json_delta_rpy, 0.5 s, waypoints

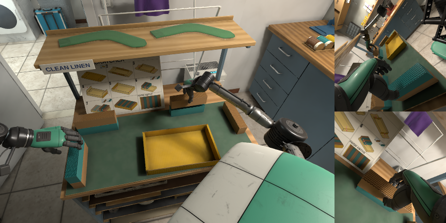R 686 -195 991, 7 -2 -100, 100 -4 7, 38, tips 16 20 124, 21 72 125, 4 72 125, -13 72 122, -28 90 109. L 524 351 1021, 22 -18 -96, 8 98 -17, 64, tips 15 -7 125, 21 -86 125, 4 -86 125, -13 -87 122, -27 -89 109. Base. Camera 59 113 1643, 64 -21 -74, -30 -95 1

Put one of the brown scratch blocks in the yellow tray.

{"right": {"position": {"x": -109.5, "y": 5.2, "z": 3.6}, "rotation": {"roll": -6.1, "pitch": 9.5, "yaw": 39.2}, "grip": 0.24, "thumb": {"thumb_x": 0.4, "thumb_y": 13.8, "thumb_z": -2.6}, "index": {"index_x": -0.4, "index_y": -8.3, "index_z": -0.8}, "middle": {"middle_x": 0.9, "middle_y": -3.9, "middle_z": -0.9}, "ring": {"ring_x": 0.1, "ring_y": -2.2, "ring_z": -1.0}, "little": {"little_x": 0.0, "little_y": 0.1, "little_z": 0.1}}, "left": {"position": {"x": -0.5, "y": -0.3, "z": 0.3}, "thumb": {"thumb_x": 0.1, "thumb_y": -0.1, "thumb_z": 0.0}, "index": {"index_x": 0.0, "index_y": -0.2, "index_z": 0.0}, "middle": {"middle_x": 0.0, "middle_y": 0.4, "middle_z": 0.0}, "ring": {"ring_x": 0.0, "ring_y": -0.2, "ring_z": 0.0}, "little": {"little_x": -0.7, "little_y": -0.2, "little_z": 0.6}}}
